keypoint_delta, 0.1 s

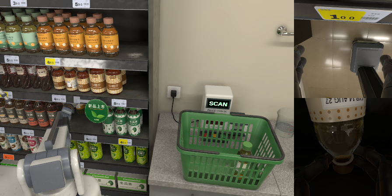R -448 719 1295, 6 -20 98, -100 2 6, 29, tips 0 -23 145, 12 23 146, -12 24 147. L -816 676 1092, 0 100 0, 99 0 -15, 126, tips 0 75 145, 12 -74 147, -12 -74 147. Camera 915, 0 52 86, 100 1 0

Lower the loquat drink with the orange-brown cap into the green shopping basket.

R494501463509497494540497499t500513495i500490497m500488497 L500500500500500500500500500
